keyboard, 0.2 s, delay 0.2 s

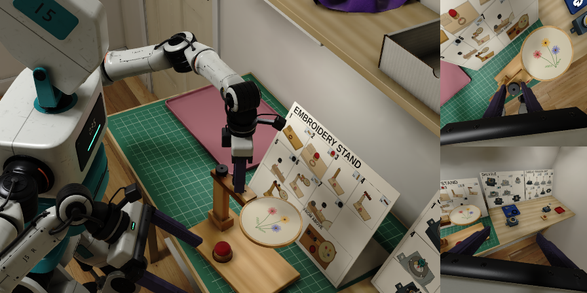R -58 930 719, 76 64 -4, -5 0 -100, 128. L 42 1037 1072, -2 100 2, 2 2 -100, 42. Base. Camera 1275, 0 65 76, 100 0 0

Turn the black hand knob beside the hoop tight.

L> q23
